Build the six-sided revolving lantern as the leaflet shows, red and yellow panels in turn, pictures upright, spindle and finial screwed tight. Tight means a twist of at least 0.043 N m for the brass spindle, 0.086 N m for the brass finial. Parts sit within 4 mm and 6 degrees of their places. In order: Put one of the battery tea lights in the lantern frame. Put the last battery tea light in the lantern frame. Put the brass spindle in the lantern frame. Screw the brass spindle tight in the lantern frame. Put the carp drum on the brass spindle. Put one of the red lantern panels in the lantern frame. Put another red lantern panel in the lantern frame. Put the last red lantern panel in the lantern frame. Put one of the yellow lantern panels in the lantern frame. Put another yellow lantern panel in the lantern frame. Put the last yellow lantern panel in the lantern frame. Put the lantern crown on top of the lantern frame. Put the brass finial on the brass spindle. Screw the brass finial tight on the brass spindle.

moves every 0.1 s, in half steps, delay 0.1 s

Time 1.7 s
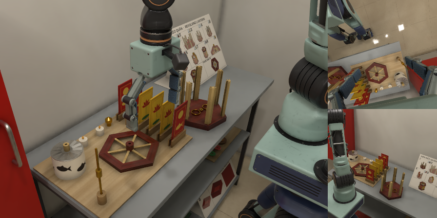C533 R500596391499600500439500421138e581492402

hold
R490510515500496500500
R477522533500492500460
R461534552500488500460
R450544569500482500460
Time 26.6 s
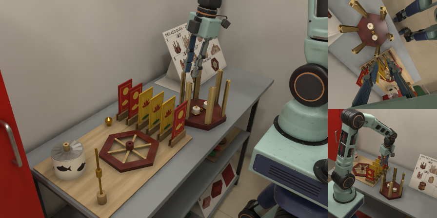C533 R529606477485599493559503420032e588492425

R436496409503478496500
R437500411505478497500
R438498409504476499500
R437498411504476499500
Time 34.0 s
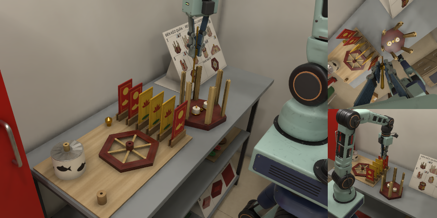C533 R533589479499600499586501550015e592490421

R527500537500494498500
R525504534500494500500e509504522
R520510529502496500500e518504529
R520516526e521504532
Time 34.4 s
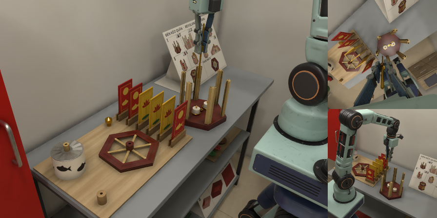C533 R539590488500600500584500555015e594491426

R517518523500496500500e519504531
R517518521e517506531
R515516521500496500500e518508529
R517522523e517510531
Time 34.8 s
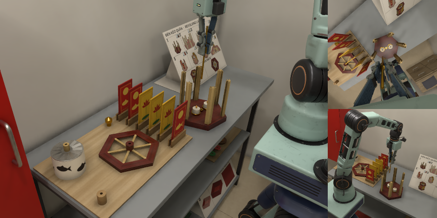C533 R542593492500600500582500557015e597492431

R518552525500498500500e517514547
R518586525500498500500
R513604518
R505604507
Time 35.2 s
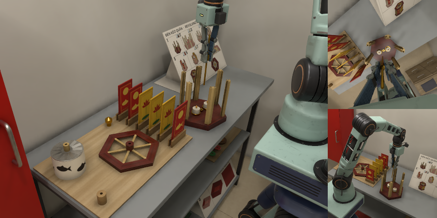C533 R546605498500600499581500558015e600495441

R502594498
R502578498
R502554500
R500534500
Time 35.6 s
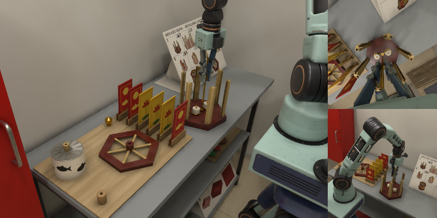C533 R547625499500600499581500558015e599501453

R500516498
R500504498
hold
hold
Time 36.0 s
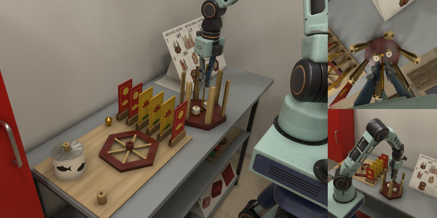C533 R547630499500600500581500558015e598503456

hold
R500500502
R499502506502500500500
hold
R500504500
R500506500
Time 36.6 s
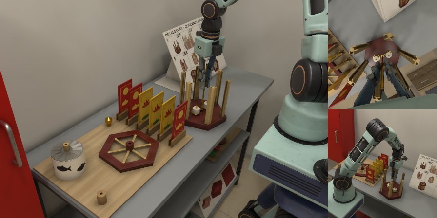C533 R547630500499600501581500558015e598503456

R500508500
R500508500
R500510500
R500510500
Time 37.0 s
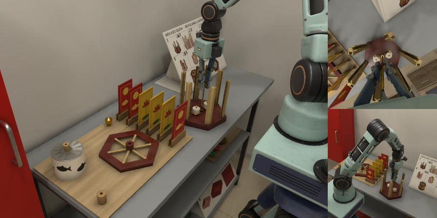C533 R546632500499600501581500558015e597503457

R500510500
R500500500
hold
hold
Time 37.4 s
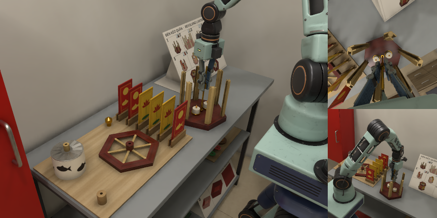C533 R546632499499600501581500558015e597504458

hold
hold
hold
R502502502500546500504
R502504502500592500500
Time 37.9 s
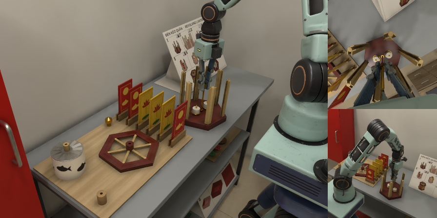C533 R546632499499600501584500555015e597504457

R502504502500606500500
R502504502500606500500
R504504501500610498500
R504504501500610498500
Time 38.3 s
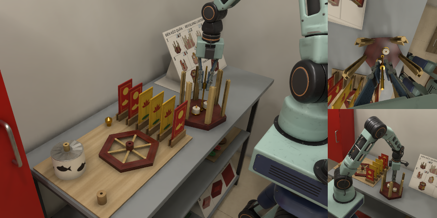C533 R547633499499600501595501468015e591502453

R504504501500608498500
R504502501500610498500
R502502500500610498500
R502502500500608498500
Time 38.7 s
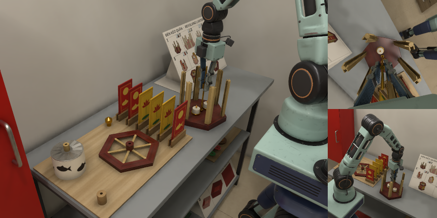C533 R547633499499600501551501414015e587501450

R502502500500608500500
R502502498500608500500
R502502498500608500500
R500502500500608498500
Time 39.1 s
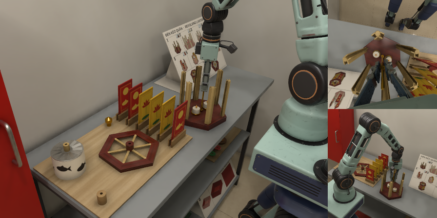C533 R547633499499600501472501404015e582500447

R500502500498608498500
R500502500500608500500
R500502500500608500500
R498502500500610500500
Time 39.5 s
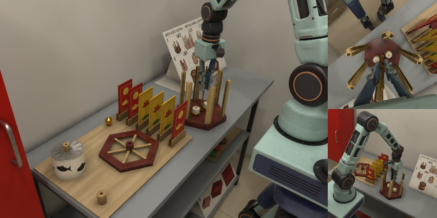C533 R547633498500600500410500455015e578500444

R498502500500608500500
R498502500500608500500
R498502502500608500500
R498502502500608500500
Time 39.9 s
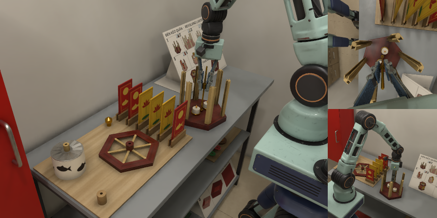C533 R547633498500600500406500535015e573501442

R498502502500608500500
R497500504500608500500
R497500504500606500500
R497500504500608500500
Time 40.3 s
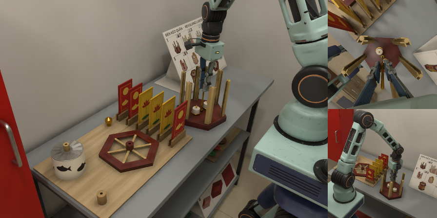C533 R547633499499600500471500596015e566502438

R497500504500608500500
R497500504500608500500
R499500506500606500500
R499500506500606500500
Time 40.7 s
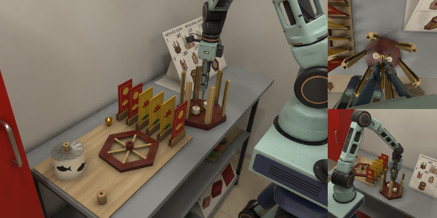C533 R546633499499600500541500591015e562503436

R499500504500608500500
R500500502500602500500
R500500502500562500500
R500500502500520500500
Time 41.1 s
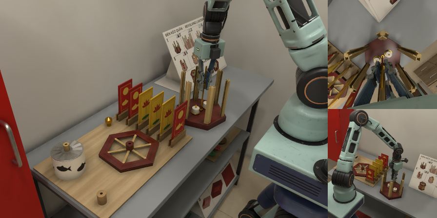C533 R547633499499600501592501538015e555506432

hold
hold
R500500502500498500515
R500500502500498500513
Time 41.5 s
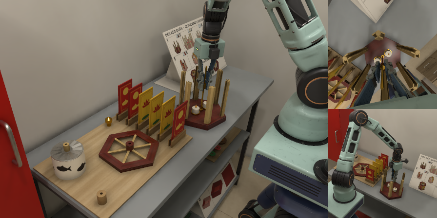C533 R547633499499600501594500534015e554507432

hold
hold
R500500498500476500500
R500500498500432500500
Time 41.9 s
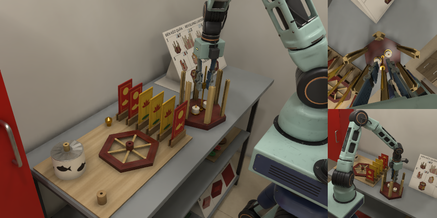C533 R547633500499600501593500537028e554507432

R500498498500402500500
R498498498500394500500
R498498498502392500500
R500500498502392500500
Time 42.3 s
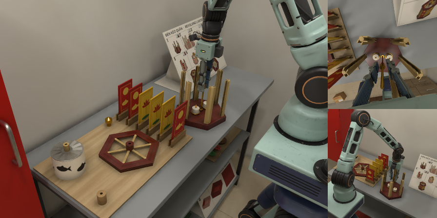C533 R546633499499600500537500593028e561503435

R500498498500392500500
R500500498500392500500
R500500498500394500500
R503500496500394500500
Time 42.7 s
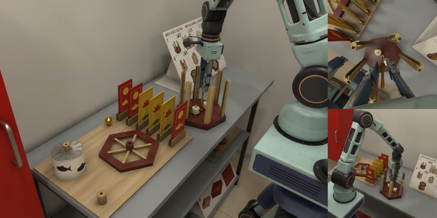C533 R546633499499600500466499594028e566502438

R500500498500392500500
R502500498500392500500
R502500500500392500500
R502500498500394500500
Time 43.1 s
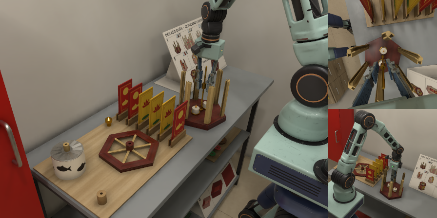C533 R547633498500600500408500539028e571501441

R502500500500394500500
R502500500500392500500
R502500500500394500500
R502500500500392500500
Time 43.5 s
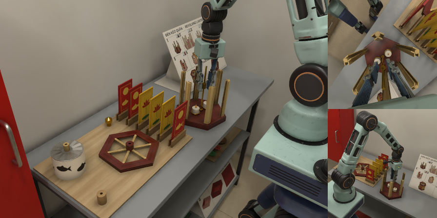C533 R547633499500600500408500460028e576500443

R502500500500392500500
R502500502500392500500
R502500502500392500500
R502500502500394500500
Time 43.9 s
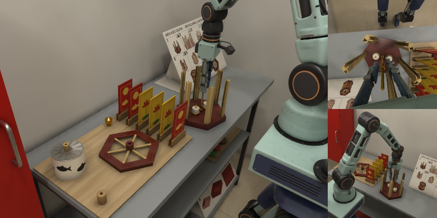C533 R547633499500600501467501406028e580500446

R500502502500394500500
R500502502500392500500
R500500502500394500500
R500500502500394500500
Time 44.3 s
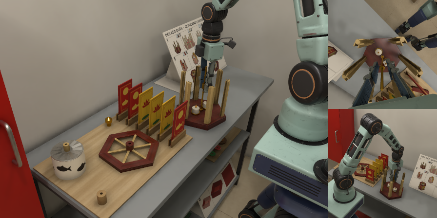C533 R547633499500600501555501417028e586501450

R498500502500394500500
R498500500500394500500
R498500500500392500500
R498502500500390500500
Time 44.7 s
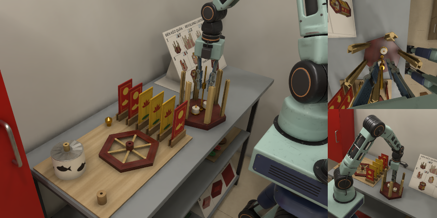C533 R547633500500600501596501473028e590501452

R498502500500394500500
R498500500498392500500
R500500500498416500482
R500500500500462502500
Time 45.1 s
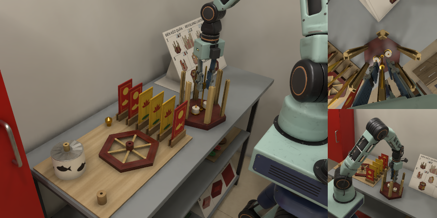C533 R547633500500600501584500554028e596503457

hold
hold
hold
hold
R500500500500500500494
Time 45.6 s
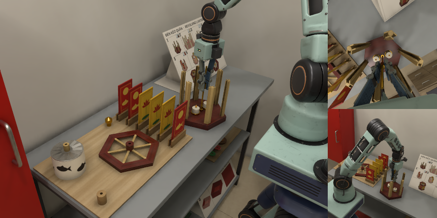C533 R546633500499600501582501558015e596503457

R500500500500500500504
hold
hold
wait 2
R502502500500546500500
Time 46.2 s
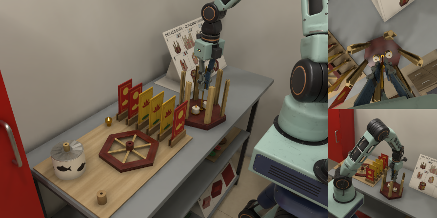C533 R546633499499600501582501558015e596503457

R502504500500590500500
R502504500500606498500
R504504501500608498500
R504504501500610500500
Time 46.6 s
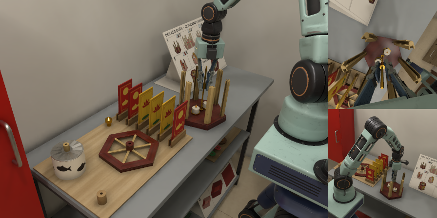C533 R546633499499600501599501488015e591502454

R506504501500610500500
R506504501500608498500
R506504499498608498500
R506504499498608498500
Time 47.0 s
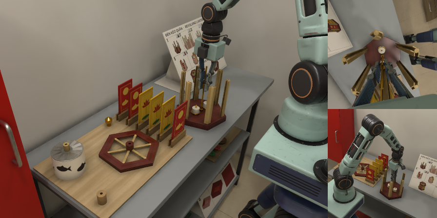C533 R547633499499600501567502426015e587501451

R506502499500610498500
R505502497500608500500
R505502497500608500500
R503502496498608500500
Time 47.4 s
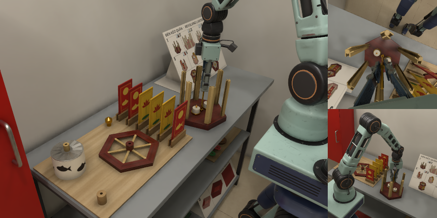C533 R547633499499600501491501400015e583500448

R503502496498608498500
R501502494498608498500
R501502494498608500500
R501502494498610500500
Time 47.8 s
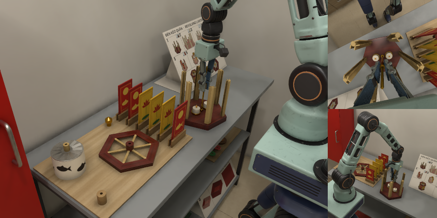C533 R547633499500600501421500439015e578500445

R499502496498608500500
R497502495498608500500
R497502495500608500500
R496502497500608500500
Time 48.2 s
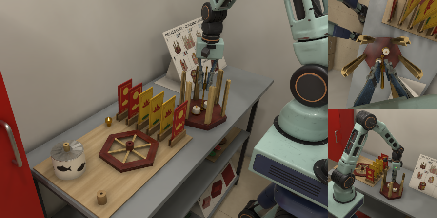C533 R547633499500600501403500526015e572501441

R496502497500608500500
R494502499500606502500
R494502499500606502500
R494500501500608500500
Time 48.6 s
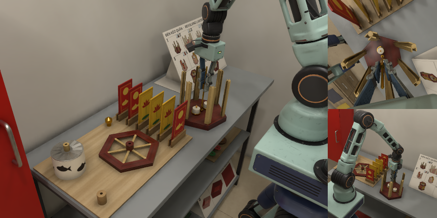C533 R547633499500600500443499582015e568502439

R496500501500610500500
R495500503500610502500
R497500504500608502500
R497500504500608500500
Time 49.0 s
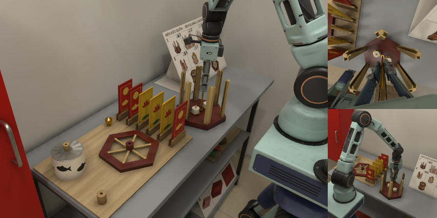C533 R547633499499600500522500597015e562503436

R499500504500606500500
R499500506500606500500e474512488
R501500504500600500500
R501500504500564500500
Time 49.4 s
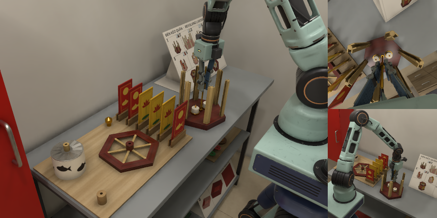C533 R546634499499600501586500552015e556506433

R502500502500522500500
hold
R502500502500500500500
R502500502500500500514
R502500502500500500513
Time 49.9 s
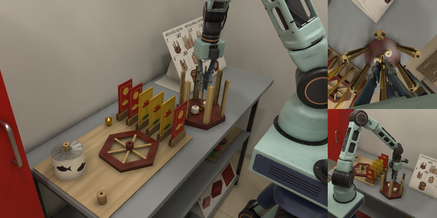C533 R546634499499600501594501534015e553507432

hold
hold
R498500498500492500500
R498500498500454500500
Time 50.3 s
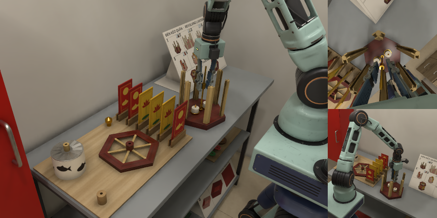C533 R547634500499600501594501535028e554507432

R500498498500414500500
R500498498500394500500
R498498498502390500500
R498498498502392500500
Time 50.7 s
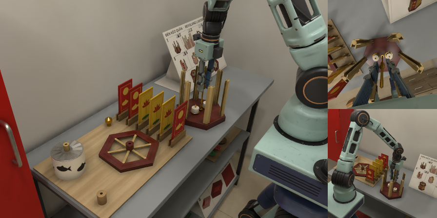C533 R547633499499600500563500578028e558505434

R500498498500392500500
R500500498500394498500
R500500498500394500500
R501500496500392500500
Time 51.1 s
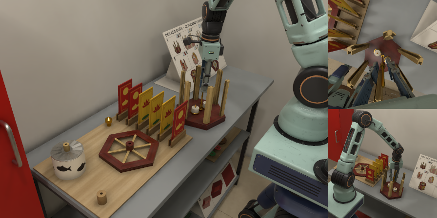C533 R546633499500600501486499599028e565502437

R502500498500392500500
R502500498500394500500
R502500498500392500500
R502500498500392500500
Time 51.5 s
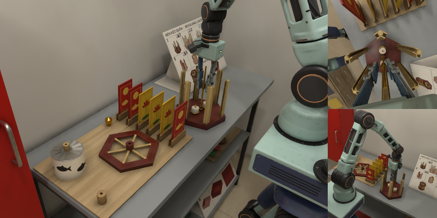C533 R547633499500600500418499558028e570501440

R502500500500392500500
R502500500500392500500
R502500500500392500500
R502500500500394500500
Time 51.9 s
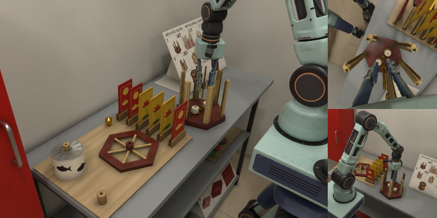C533 R547633498500600500402500479028e575500443

R502500502500392500500
R502500502500394500500
R502500502500394500500
R502502502500392500500
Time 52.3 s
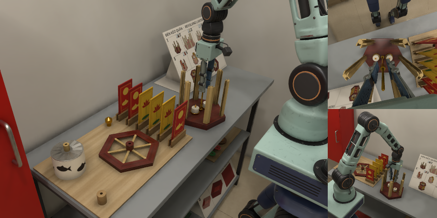C533 R547633499500600501457501410028e581500446

R500502502500392500500
R500500502500392500500
R500500502500392500500
R500500500500394500500
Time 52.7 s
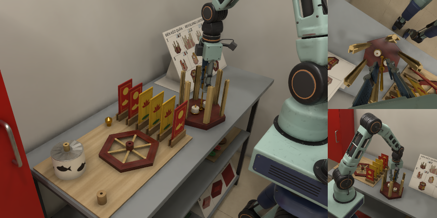C533 R547633499500600501527501404028e584501449

R498500500500392500500
R498500500500392500500
R498502502500392500500
R498502502500392500500
